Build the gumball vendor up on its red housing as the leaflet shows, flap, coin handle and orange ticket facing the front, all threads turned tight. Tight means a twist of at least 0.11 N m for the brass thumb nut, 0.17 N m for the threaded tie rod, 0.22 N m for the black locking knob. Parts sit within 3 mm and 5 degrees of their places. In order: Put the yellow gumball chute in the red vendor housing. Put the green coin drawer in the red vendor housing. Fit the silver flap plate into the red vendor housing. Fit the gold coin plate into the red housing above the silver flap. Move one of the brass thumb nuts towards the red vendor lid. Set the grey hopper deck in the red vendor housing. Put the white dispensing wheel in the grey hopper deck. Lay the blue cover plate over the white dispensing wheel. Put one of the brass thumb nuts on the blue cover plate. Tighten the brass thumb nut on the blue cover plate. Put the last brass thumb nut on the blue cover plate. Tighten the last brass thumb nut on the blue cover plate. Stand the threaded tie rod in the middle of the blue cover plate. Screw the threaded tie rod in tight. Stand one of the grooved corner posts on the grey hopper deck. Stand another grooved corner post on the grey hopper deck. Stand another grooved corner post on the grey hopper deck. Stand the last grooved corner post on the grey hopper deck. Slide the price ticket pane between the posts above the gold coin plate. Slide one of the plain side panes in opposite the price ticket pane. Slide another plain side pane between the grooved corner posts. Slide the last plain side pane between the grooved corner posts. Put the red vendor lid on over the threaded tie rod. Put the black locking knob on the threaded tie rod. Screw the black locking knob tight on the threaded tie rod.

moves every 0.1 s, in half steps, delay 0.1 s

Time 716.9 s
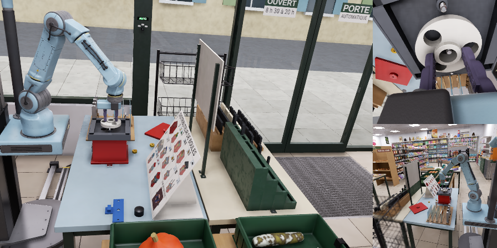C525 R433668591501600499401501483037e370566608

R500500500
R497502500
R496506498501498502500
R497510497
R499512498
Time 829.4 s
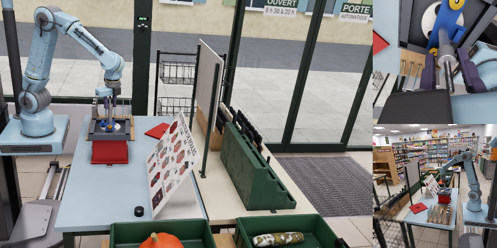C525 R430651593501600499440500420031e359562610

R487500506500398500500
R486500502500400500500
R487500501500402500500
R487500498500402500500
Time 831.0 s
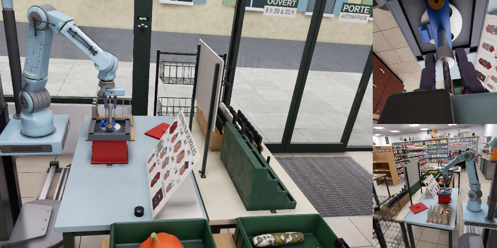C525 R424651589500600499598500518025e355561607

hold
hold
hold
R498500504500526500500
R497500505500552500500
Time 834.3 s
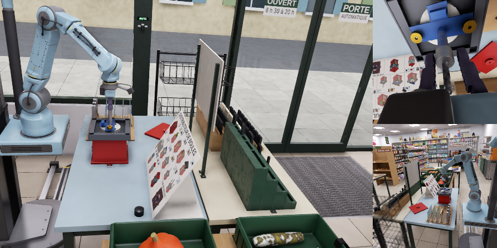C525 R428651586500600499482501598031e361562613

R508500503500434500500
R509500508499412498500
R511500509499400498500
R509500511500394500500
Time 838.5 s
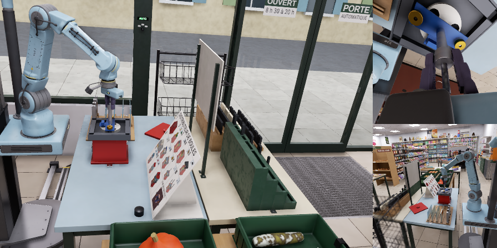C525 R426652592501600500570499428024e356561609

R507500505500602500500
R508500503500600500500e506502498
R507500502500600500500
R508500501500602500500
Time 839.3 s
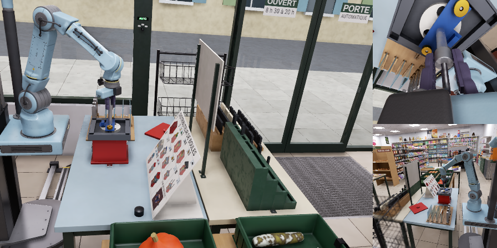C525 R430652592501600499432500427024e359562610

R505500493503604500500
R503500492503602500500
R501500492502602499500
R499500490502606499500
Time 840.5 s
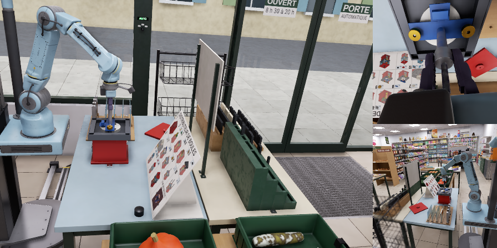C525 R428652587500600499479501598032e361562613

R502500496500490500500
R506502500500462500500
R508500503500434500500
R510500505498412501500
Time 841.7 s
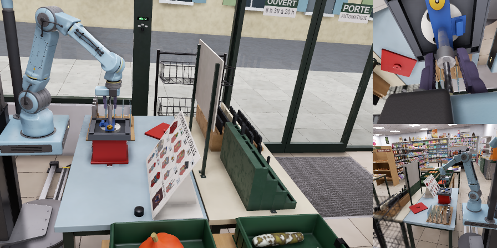C525 R431652591501600499407501464031e361563610

R491500511500400500500
R489500509500396500500
R487500506500396500500
R485500505500398500500
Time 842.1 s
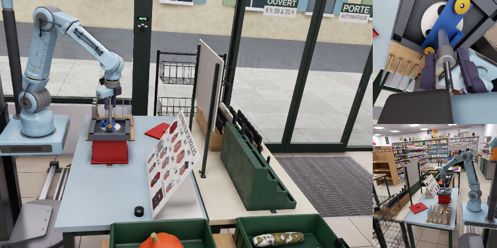C525 R429652593501600500458500409031e358562609

R486500502500400500500
R487500498500402500500
R488500495499404498500
R488500495499402498500
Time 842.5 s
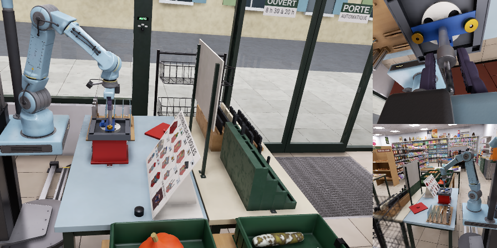C525 R427652593500600500523500403031e356561609

R491500492498404501500
R492500491498404501500
R494500490500406500500
R494500487500406500500
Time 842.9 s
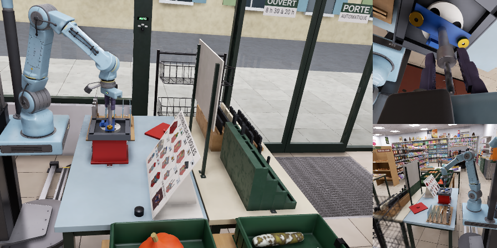C525 R424652592500600499587499451031e354561608

R497500487500410500500
R499500490500424500500
R502500493500446500500
R505500496500472500500
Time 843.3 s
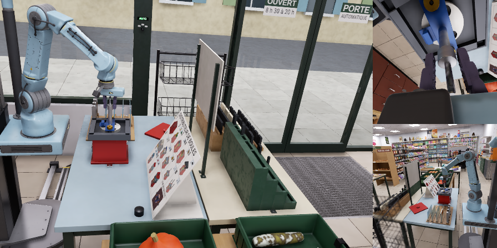C525 R424652589500600499600500509031e354561606

R504500499500490500469
hold
hold
R500500500500502500500
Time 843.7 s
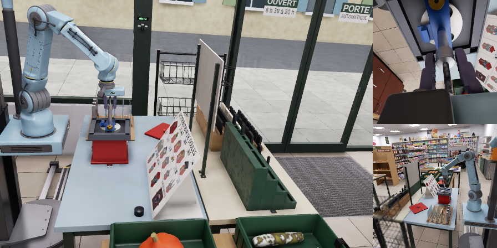C525 R425652589500600499598500518024e355561606

hold
hold
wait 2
R497500503500524500500
R497500505500552500500
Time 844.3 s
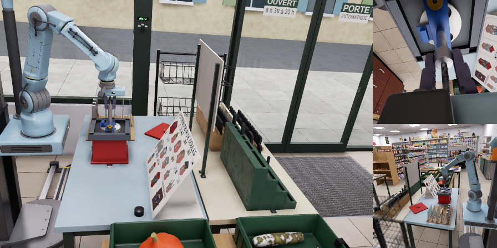C525 R425652589500600499599500515024e355561606

R498500507501576502500
R498500510501592502500
R501500510500600500500
R502500509500598500500
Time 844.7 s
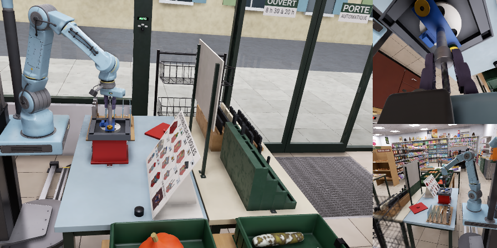C525 R425652591500600499591500458024e355561608

R505500509500600500500
R507500508500602500500
R508500506502602499500
R508500503502600499500e506500498
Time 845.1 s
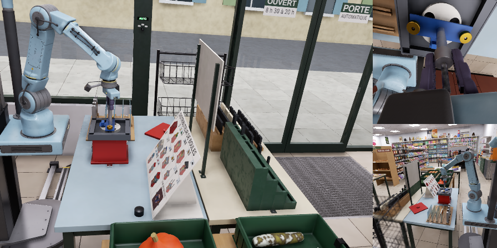C525 R426652592500600499547499412024e356561609

R510500502500602500500e507502496
R508500501501604502500
R509500498501602502500
R507500496501602502500
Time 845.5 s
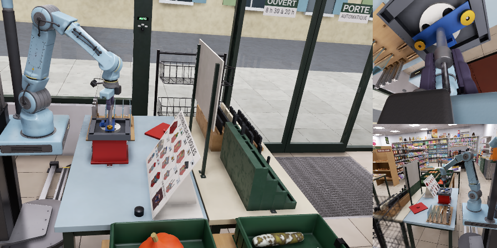C525 R429652592501600499464500407024e358562609

R508500493502604499500
R506500492502604499500
R505500490502604499500
R505500490502604499500
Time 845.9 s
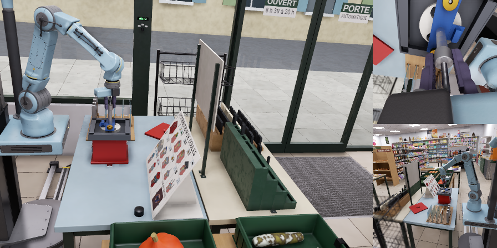C525 R430652591501600499409500459024e360562610

R502500490502602499500
R499500490502602499500
R496500490502604499500
R495500488502604499500
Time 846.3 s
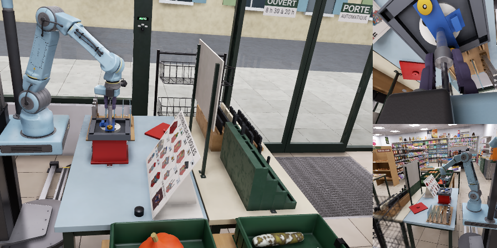C525 R431652589500600499403501525024e361563611

R494500490502602499500
R492500491500602500500
R492500494500590500500
R493500495500572500510
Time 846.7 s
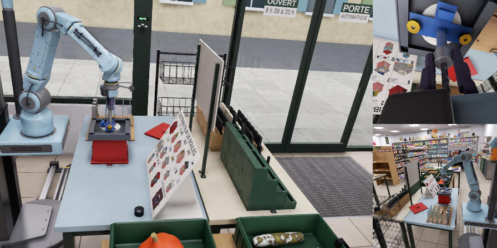C525 R429652587500600499457501590024e361562613

R495500494500546500507
R498500494500518500500
R502500496500488500500
R506500500500462500500
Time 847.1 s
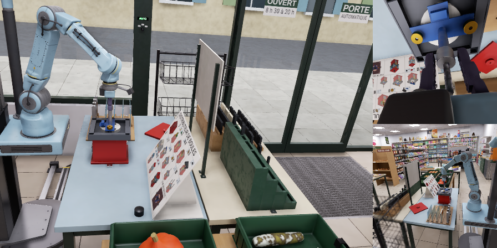C525 R428652586500600499482501598031e361562613

R508500503500436500500
R511500506500412500500
R511500509500400500500
R510500512500394500500
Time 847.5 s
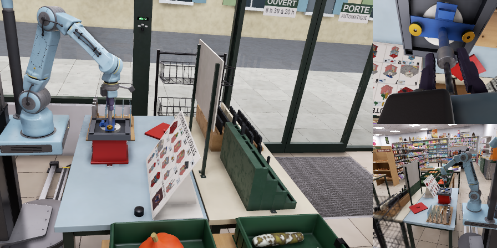C525 R430652586501600499442501581031e362563612

R506500513500392500500
R503500513500394500500
R502500514500392500500
R499500514499394498500
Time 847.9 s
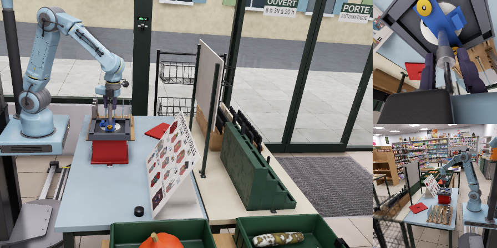C525 R431652589501600499400501504031e362563611

R496500514499396498500
R492498512498398501500e488496489
R491500511498396501500
R488500508500396500500
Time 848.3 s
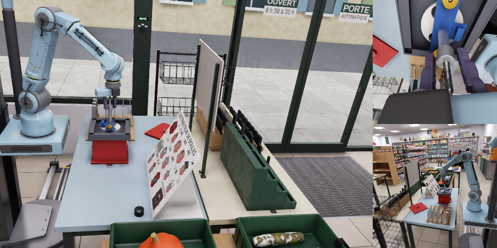C525 R430652592501600499427500432031e359562609

R488500508500398500500
R487500503500398500500
R487500501500402500500
R486500499500402500500
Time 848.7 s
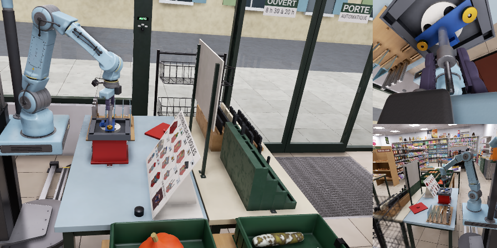C525 R428652593501600500494500400031e357562608

R486500496500400500500
R486500493500402500500
R491500492499404498500
R492500491499406498500
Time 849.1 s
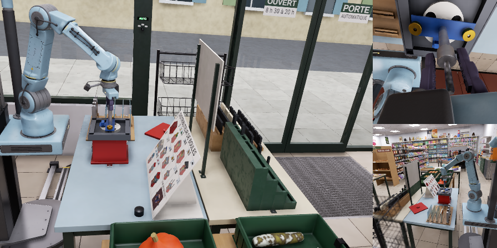C525 R425652593500600500563500423031e355561608

R492500488500404500500
R495500488500406500500
R498500489500412500500
R499500490500426500500
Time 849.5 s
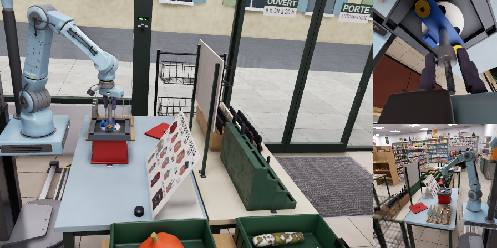C525 R424652590500600500599500483031e354561607

R501500492500442500500
R505500496500470500500
R506500500500492500469
hold
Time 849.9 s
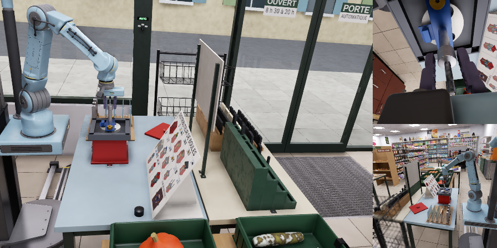C525 R424652589500600500598500517031e355561606

hold
hold
hold
hold
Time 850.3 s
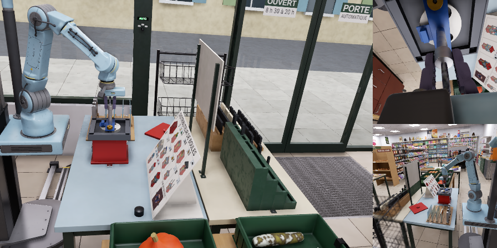C525 R425652589500600499598500518024e355561606

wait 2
R496500501500526500500
R497500505500552500500
R497500508500574500500
R498500510500590500500
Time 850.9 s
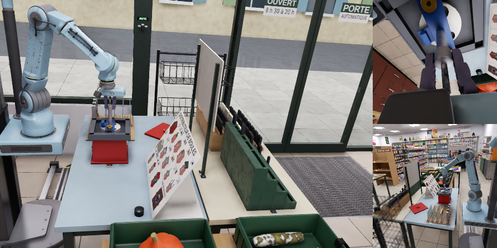C525 R425652590500600499599499484024e355561607

R501500510500598500500
R502500509500602500500
R505500509500602500500
R507500508500600500500
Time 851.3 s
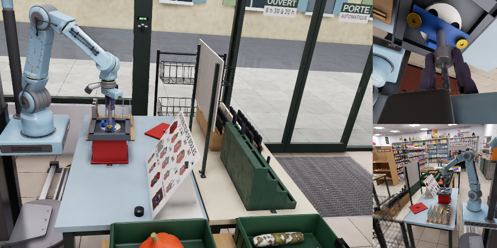C525 R426652592500600499562499422024e356561608

R507500505500600500500
R508500503502600499500
R508500503502602499500
R508500501500602500500
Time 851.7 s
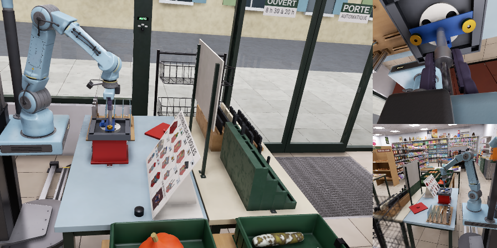C525 R428652593501600499502499400024e357561609

R509500498501604502500
R509500495501604502500
R508500493502606499500e507502496
R506500492502604499500
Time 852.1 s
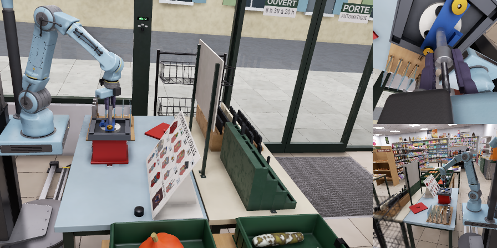C525 R430652592501600499425500434024e360562610

R505500490502604499500
R502500490502604499500
R501500489502604499500
R498500489502602499500
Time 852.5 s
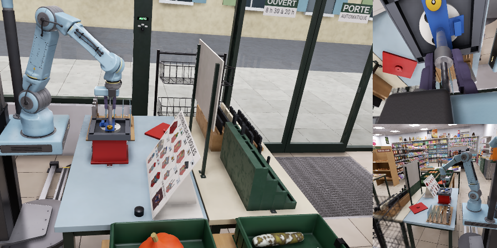C525 R431652590501600499400501507024e361562610

R496500490502602499500
R495500488502604499500
R494500490500604500500
R491500492500602500500
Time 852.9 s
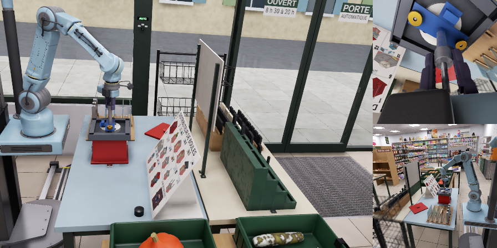C525 R430652587500600499434501575024e362563612

R491500492500590500500
R492500494500572500510
R495500494500546500507
R498500494
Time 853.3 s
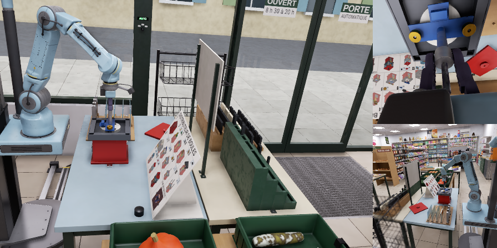C525 R428652586500600499482501598031e361562613

R500500497500488500500
R504500499500462500500
R508500503500436500500
R511500506500414500500
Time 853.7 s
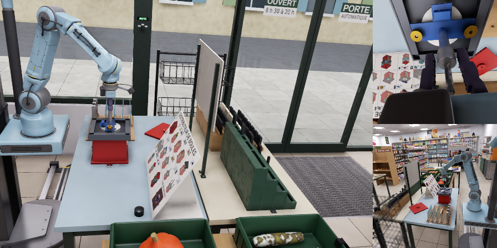C525 R429652586500600499458501591031e362562612

R511500509500398500500
R509500511500394500500
R509500513500394500500
R505500515500392500500
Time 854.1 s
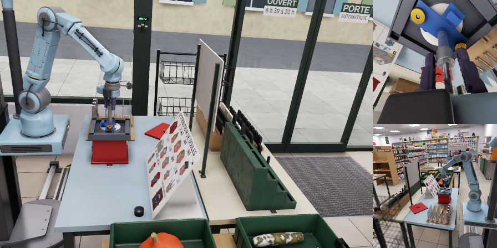C525 R431652588501600499406501534031e362563611

R502500514500392500500
R498500515500394500500
R496500514500396500500
R492500512500398500500
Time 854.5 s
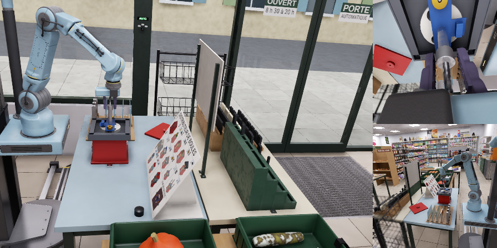C525 R431652591501600499406501465031e361563610

R491500511500398500500
R489500509500396500500
R487500506500396500500
R487500503499398498500
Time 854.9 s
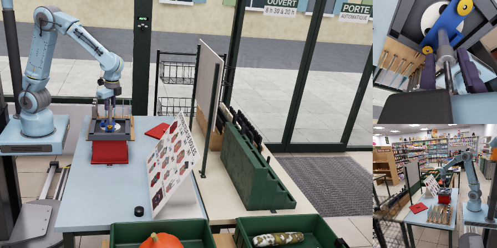C525 R429652593500600500466500406031e359562610

R487500501499398498500
R486500499500400500500
R486500496500402500500e488498489
R488500495500402500500
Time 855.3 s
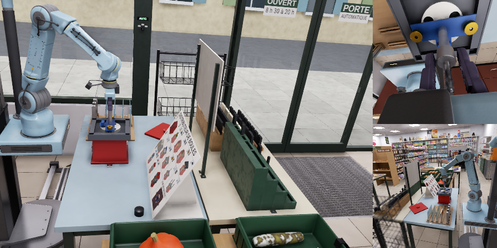C525 R426652593501600500540500409031e356561608

R489500491500404500500
R492500491500406500500
R494500490500404500500
R495500488500406500500
